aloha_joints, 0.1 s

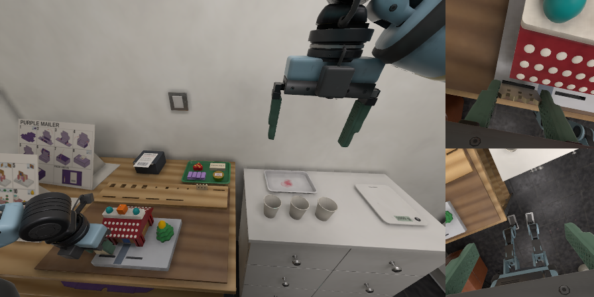R joints 127 18 -72 85 -69 115 -105, 426 -73 441, 0 0 -100, 0 -100 0, 110. L joints 81 94 -87 135 67 -67 54, 306 414 79, 17 2 -98, 15 -99 0, 49. Torso joints 487. Base. Camera 141 19 580, 82 18 -54, 21 -98 0
[1.409, 1.646, -1.527, 2.355, 1.172, -1.177, 0.947, 0.45, 2.215, 0.319, -1.257, 1.485, -1.209, 2.011, -1.833, 1.00, 0.487, 0.000, 0.000, 0.000]

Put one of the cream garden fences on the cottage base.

[1.400, 1.638, -1.534, 2.346, 1.159, -1.166, 0.951, 0.38, 2.215, 0.319, -1.257, 1.485, -1.209, 2.011, -1.833, 1.00, 0.487, 0.000, 0.000, 0.000]
